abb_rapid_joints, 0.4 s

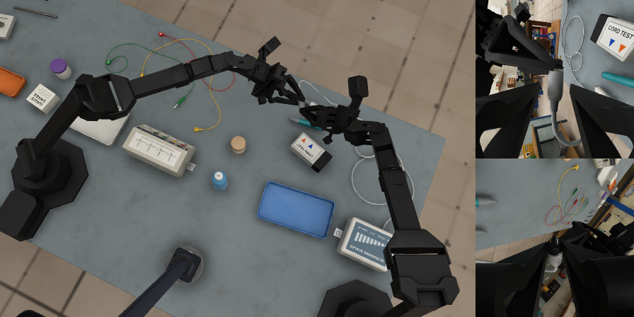R joints 25 16 96 -112 -48 140, 473 -120 179, 17 84 -52, -51 52 68, 15. L joints 42 47 50 68 45 10, 492 -91 181, 7 -94 -35, -2 35 -94, 32. Camera 45 -130 1106, 25 12 -96, 43 -90 0
T_ROB_R: MoveAbsJ [25.4,16.3,96.3,-112.2,-47.7,139.8], vmax, fine, tool0;
T_ROB_R: g_MoveTo 14.6;
T_ROB_L: MoveAbsJ [41.6,47.1,50.1,68.4,44.7,10.1], vmax, fine, tool0;
T_ROB_L: g_MoveTo 31.8;

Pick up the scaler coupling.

T_ROB_R: g_MoveTo 4.5;
T_ROB_L: MoveAbsJ [42.1,48.4,47.9,67.5,44.6,11.2], vmax, fine, tool0;
T_ROB_L: g_MoveTo 27.3;
